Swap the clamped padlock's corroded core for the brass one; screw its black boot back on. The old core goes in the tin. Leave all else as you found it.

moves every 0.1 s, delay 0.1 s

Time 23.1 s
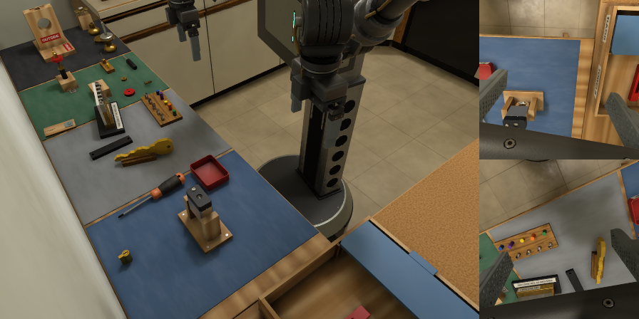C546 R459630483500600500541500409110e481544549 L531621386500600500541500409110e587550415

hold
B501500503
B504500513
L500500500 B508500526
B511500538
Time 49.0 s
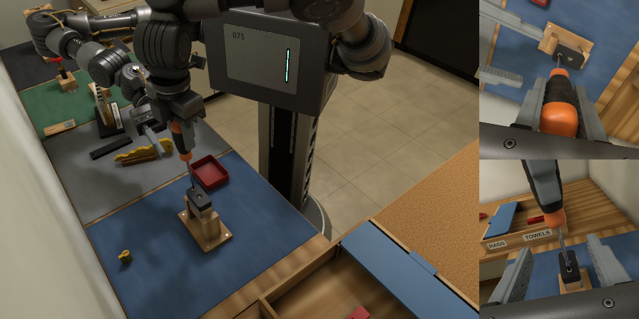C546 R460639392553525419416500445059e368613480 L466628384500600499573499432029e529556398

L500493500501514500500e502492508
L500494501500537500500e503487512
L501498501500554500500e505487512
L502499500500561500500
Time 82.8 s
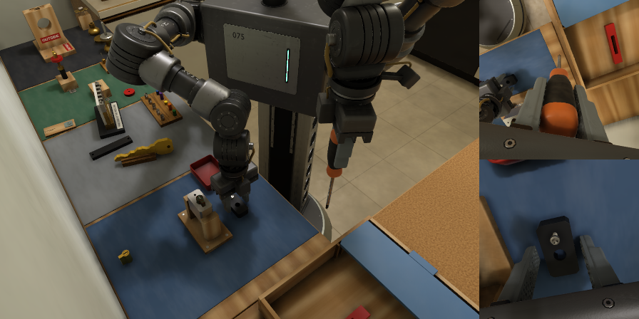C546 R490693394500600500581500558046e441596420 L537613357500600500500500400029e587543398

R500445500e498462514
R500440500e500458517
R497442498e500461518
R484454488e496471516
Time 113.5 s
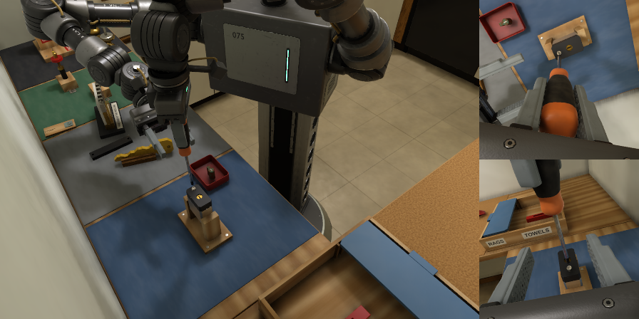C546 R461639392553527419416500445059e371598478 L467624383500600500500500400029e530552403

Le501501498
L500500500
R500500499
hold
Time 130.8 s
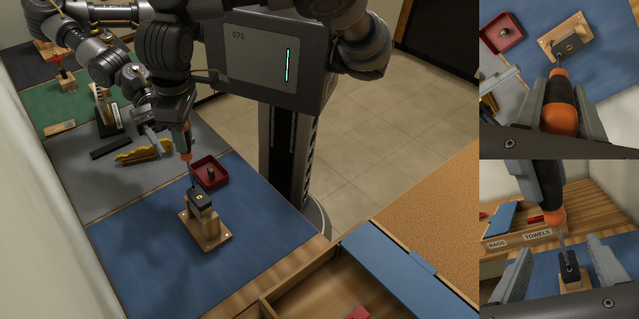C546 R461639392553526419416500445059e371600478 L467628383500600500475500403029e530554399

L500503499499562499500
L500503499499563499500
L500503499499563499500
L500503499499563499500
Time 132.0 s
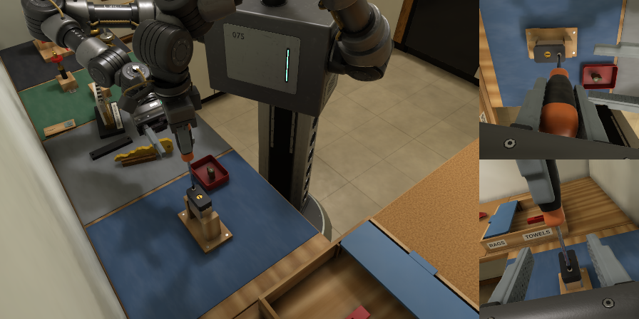C546 R460639392553526419416500445059e371600478 L466628383500600500464500593029e531548408

L500503500500563500500e501501498
L500503500500563500500e502501497
L500503500500563500500e502501497
L500503500501563500500
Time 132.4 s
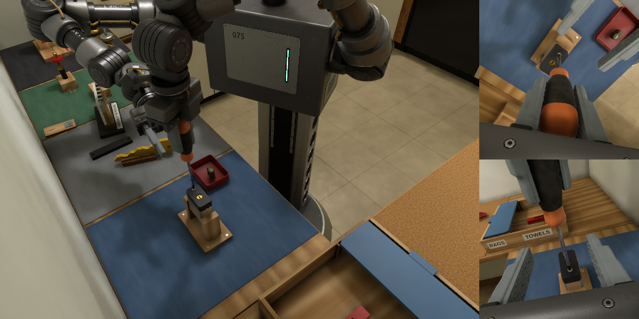C546 R461639392553526419416500445059e371600478 L466628384500600499559500581029e531548408

L500503500501563500500e501497504
L501503500500563500500
L501503501500560500500
L500503500500538500500
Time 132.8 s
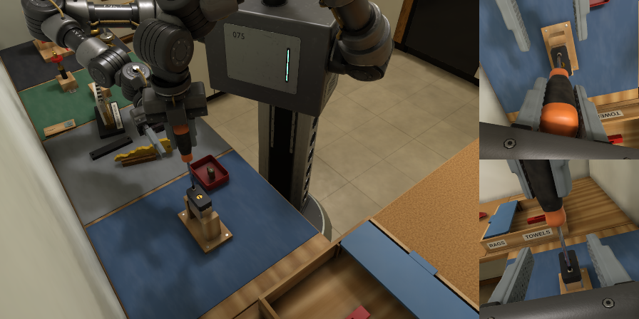C546 R461639392553526419416500445059e371600478 L466628384500600500600500505029e531546410

L500503500500516499500
hold
hold
hold
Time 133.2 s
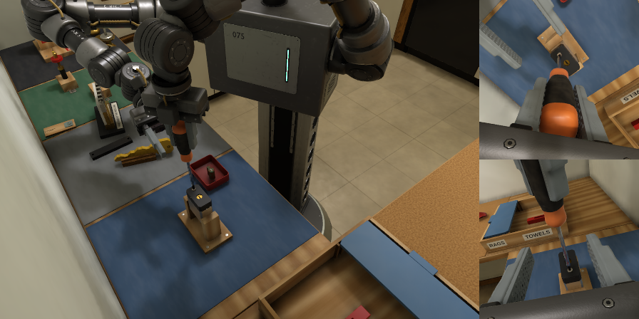C546 R460639392553526419416500445059e371600478 L466628384500600500596500472029e531545412

L500498500
L500494500501497500500
L500494500501476500500
L500496500500453500500
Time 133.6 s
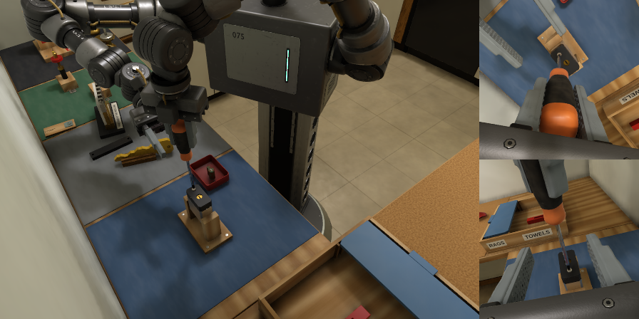C546 R460639392553526419416500445059e371600478 L466627384500600500597500476029e531545413

L500499500500441500500
L500500499500439500500
L500500498500438500500
L500500499500438500500
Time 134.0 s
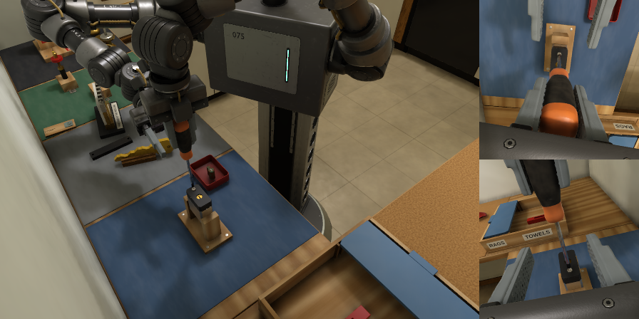C546 R460639392553526419416500445059e371600478 L466626383500600500583500556029e531547408

L500501500500438500500
L500500500500438500500
L501500499500438500500
L501500499500438500500
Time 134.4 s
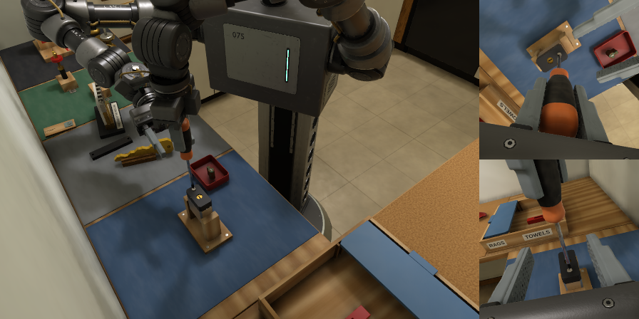C546 R460639392553526419416500445059e371600478 L466626383500600500519500598029e530551403

L501500500500439500500e498505495
L501500500500439500500e499502499
L501500501500438500500e500500500
L501500501500438500500e500500500
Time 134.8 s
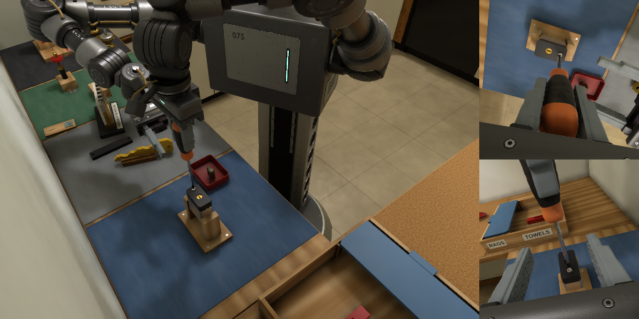C546 R460639392553526419416500445059e371600478 L467626383500600500428500570029e530554400

L501500500500438500500e500499501
L501500500500439500500e501499501
L501500501500438500500e501499501
L501500501500438500500e501499500
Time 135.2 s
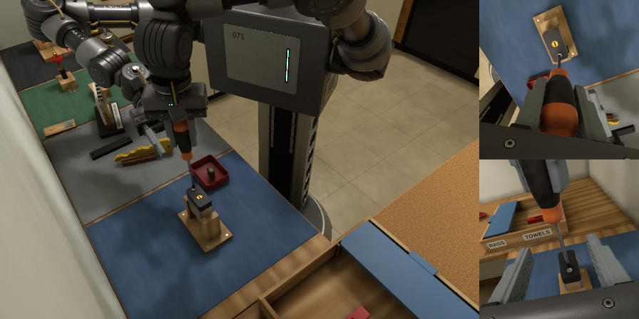C546 R460639392553526419416500445059e371600478 L467627383500600500401500488029e530554400

L500500501500438500500e501501499
L500500501500438500500e500501499
L500500501501438500500e501500500
L500500501501442500500
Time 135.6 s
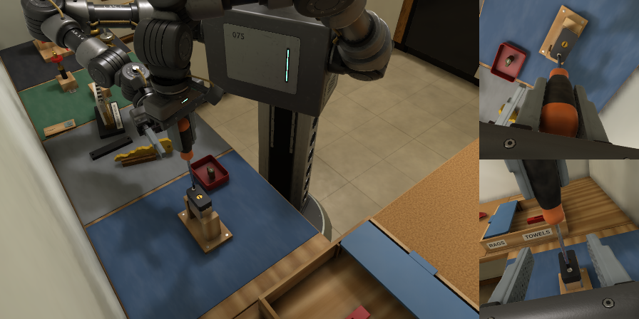C546 R461639392553526419416500445059e371600478 L467627383500600500437500422029e530554399

L500503500500462500500
L501506500500489500500
L501505500500522500500
L501504499500548500500
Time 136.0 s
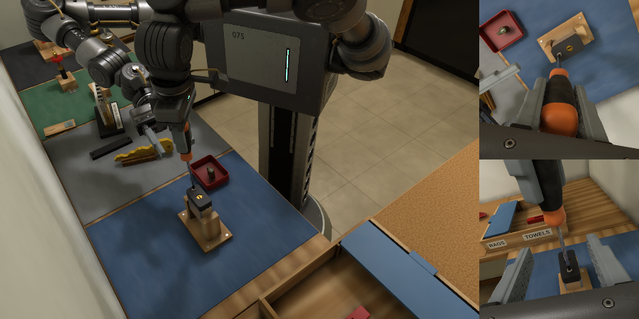C546 R460639392553526419416500445059e371600478 L467628383500600500483500401029e530555397

L501503499500560499500
L500503499499562499500
L500503499499563499500e501489515
L500503499499563499500
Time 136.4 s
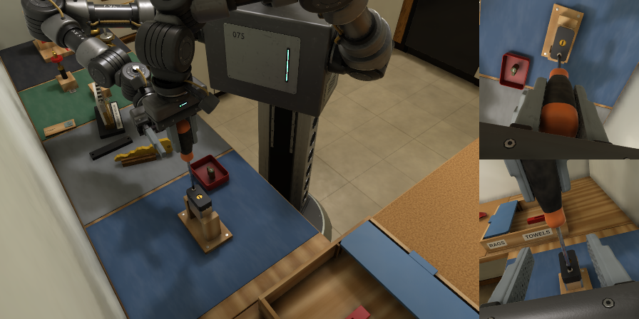C546 R461639392553526419416500445059e371600478 L467628383499600500416500446029e531552400

L500503499499563500500
L499503499499563499500
L499503499499563499500
L499503499499563500500e498498506
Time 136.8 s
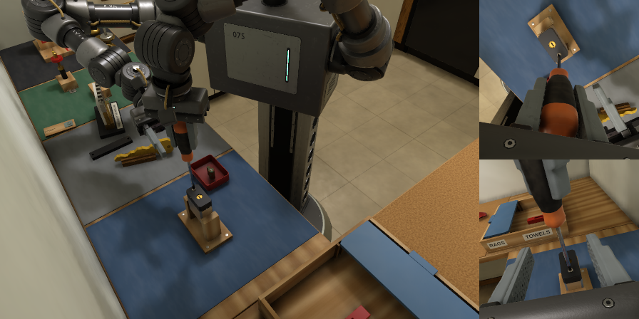C546 R461639392553526419416500445059e371600478 L467628383500600501405500531029e531549406

L499503499499563500500e499501501
L499503499500563500500e499502498
L500503499500563500500e500501497
L500503500500563500500e501500498
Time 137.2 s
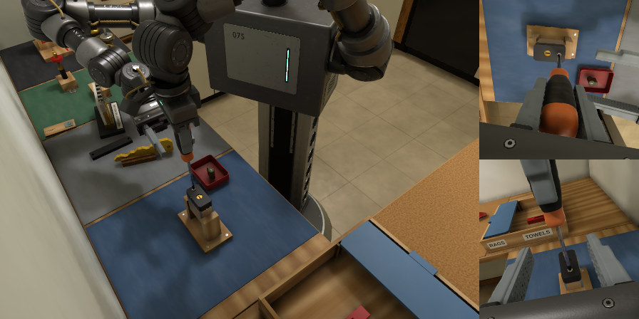C546 R461639392553526419416500445059e371600478 L466628383500600500464500593029e531548408

L500503500500563500500e501500499
L500503500500563500500e500500500
L500503500500563500500e501500500
L500503500500563500500e501500500
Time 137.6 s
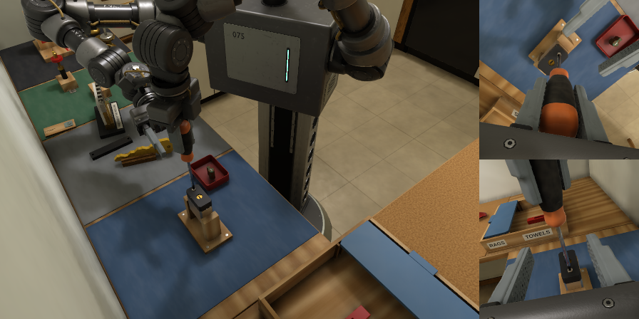C546 R461639392553526419416500445059e371600478 L466628383500600500550500587029e531548408

L500503500500562500500e501501499
L500503500500563500500
L500503500500563500500e500497506
L500503501500560500500
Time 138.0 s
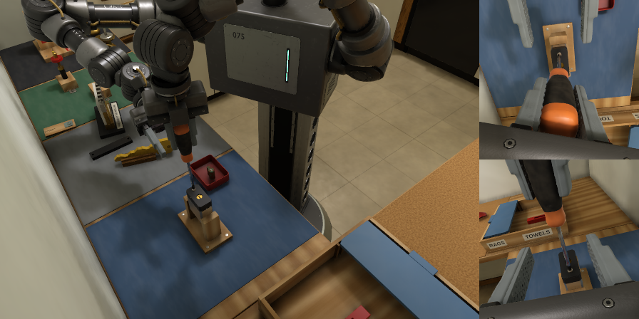C546 R461639392553526419416500445059e371600478 L466628384500600500599500516029e531547409

L500503500500538500500
L500503500500516500500
hold
hold
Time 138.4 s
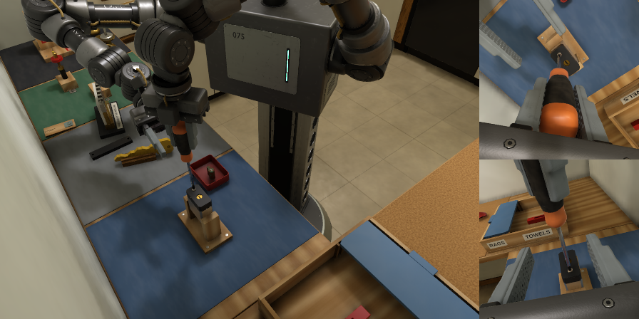C546 R461639392553526419416500445059e371600478 L467628384500600500596500472029e531546412

hold
L500498500
L500494500501496500500
L500494500501476500500
L500497500500453500500
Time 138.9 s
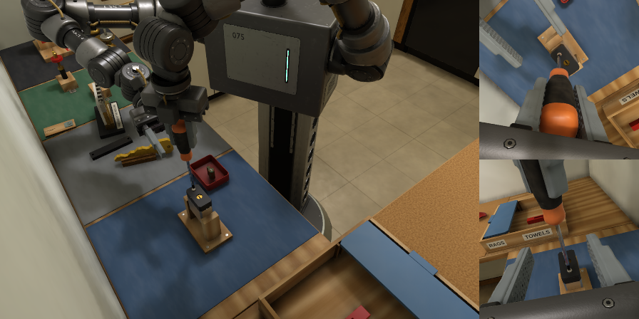C546 R460639392553526419416500445059e371600478 L466627384500600500596500473029e531546412

L500499500500441500500
L499499499500439500500
L500500499500438500500
L500501499500439500500
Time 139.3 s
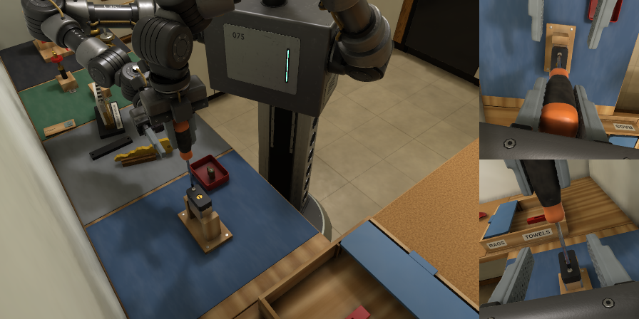C546 R461639392553526419416500445059e371600478 L466626383500600500583500556029e531548407

L500501499500439500500
L500500500500439500500
L501500500500438500500
L501500499500438500500e498507491
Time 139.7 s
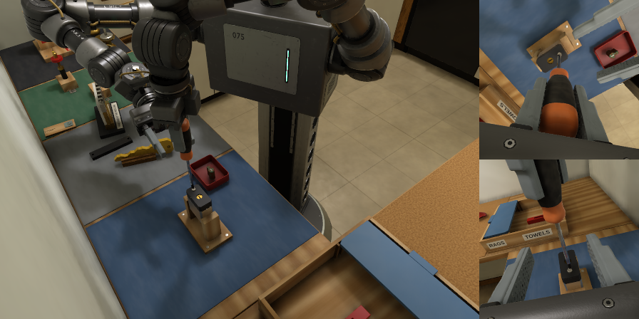C546 R460639392553526419416500445059e371600478 L466627383500600500509500600029e530552402

L501500499500438500500e499503497
L501500500500439500500e500500500
L501500501500439500500e500500500
L501499501500438500500e500500499
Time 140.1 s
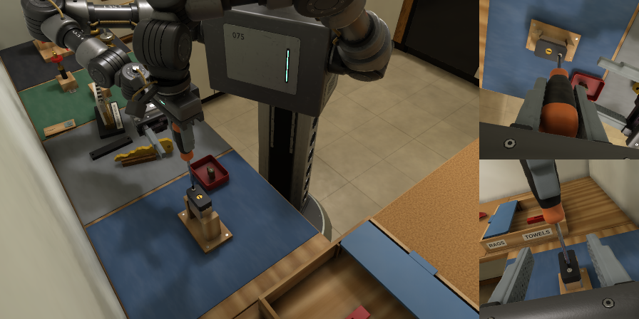C546 R460639392553526419416500445059e371600478 L467627383500600500428500570029e530554400

L501500500500438500500e500501499
L501500500500438500500e501500500
L501500500500438500500e501499501
L501500501500438500500e502499501
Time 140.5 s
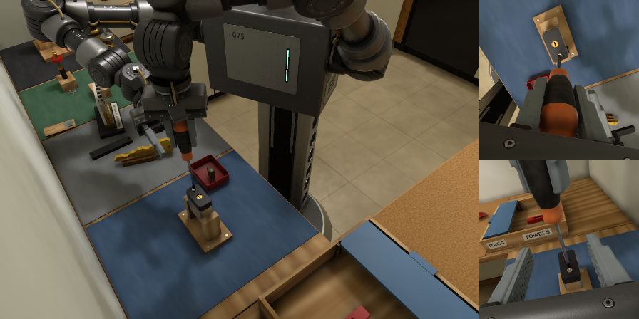C546 R460639392553526419416500445059e371600478 L467627383500600500401500488029e530554399

L500500502500438500500e502500501
L500500501500438500500e501501499
L500500501500439500500e501501498
L500501500500442500500
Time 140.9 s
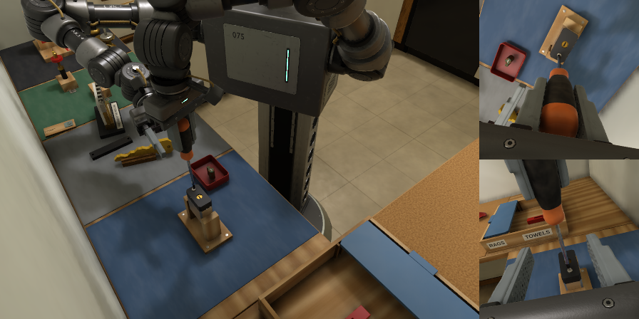C546 R460639392553526419416500445059e371600478 L467627383500600500446500416029e530554400

L500503501500462500500
L501506500501489500500
L501505500500520500500
L501504499500543500500
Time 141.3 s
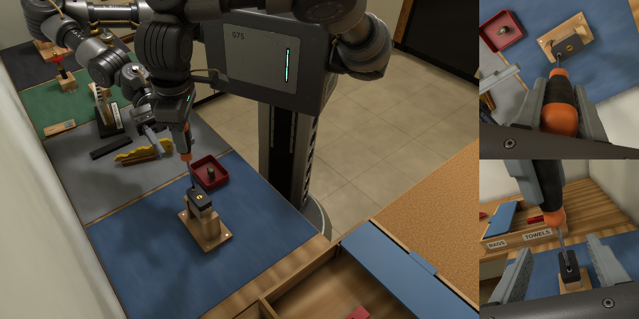C546 R460639392553526419416500445059e371600478 L467628383500600500486500401029e530556397

L501503499500554499500
L500503499500556499500
L500503499499557499500e501490513
L500503499499558499500
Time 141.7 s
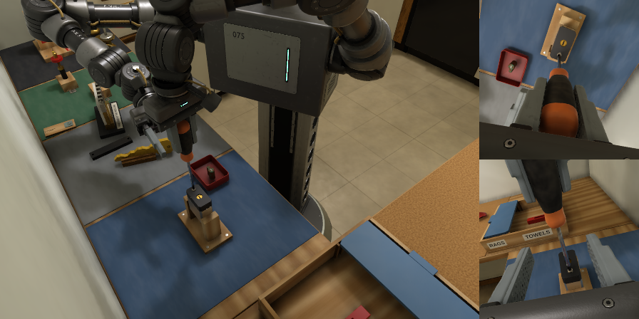C546 R461639392553526419416500445059e371600478 L467628383499600501421500439029e531553399

L500503499499557499500
L500503499499557499500
L500503499500557500500
L500503499500558500500
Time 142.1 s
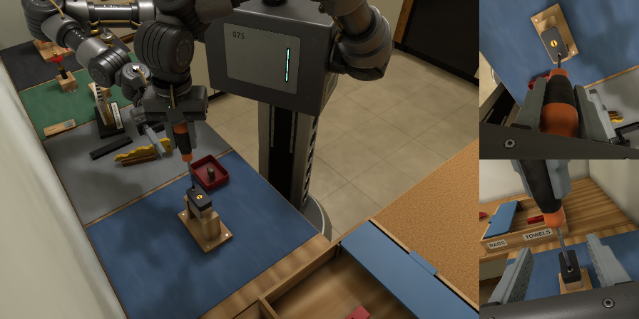C546 R461639392553526419416500445059e371600478 L467628383500600500401500514029e531550405

L500503499499558500500e498497507
L499503500499559500500e498499504
L499503500499558500500e498501501
L499503500499555500500e498501500
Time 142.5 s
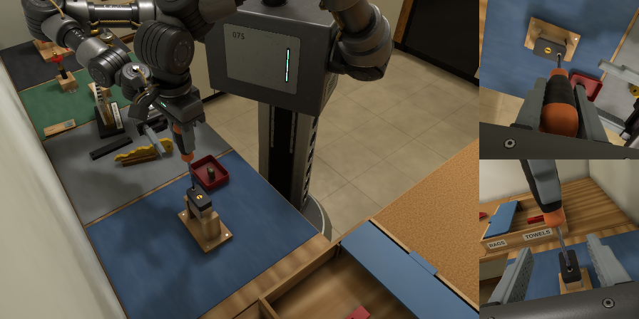C546 R461639392553526419416500445059e371600478 L467628383500600500441500581029e531548407

L499503499500537500500
L500503499500517500500
hold
hold
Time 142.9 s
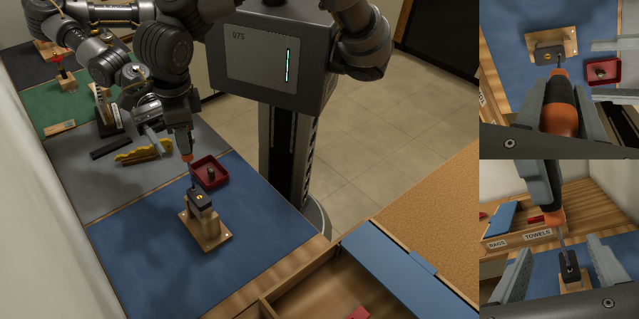C546 R461639392553526419416500445059e371600478 L466628383500600500476500597029e531548407

hold
R500490500496500497500 L500501500500501500500
R501479500491500493500 L500499500500498500500
R505471495486500490500e496525498 L500495500
R509470488484500489500e499529487 L500491500499497499500
